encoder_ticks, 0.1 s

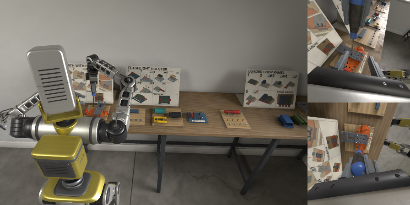R joints 105 7 -83 66 -75 97 131, 488 23 211, -1 13 -99, -94 -34 -3, 29. L joints 48 52 -40 118 -86 59 -26, 441 87 150, 27 -80 -53, -96 -28 -7, 58. Torso joints 382. Base. Camera -571 -389 916, 80 0 -60, 3 -100 4
3240,2127,1100,2794,1190,3155,3542,29,2595,2644,1596,3392,1066,2717,1756,58,382,0,0,2048

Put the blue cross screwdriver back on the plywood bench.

3221,2178,1135,2850,1204,3135,3435,20,2610,2651,1605,3422,1063,2719,1790,54,382,0,0,2048
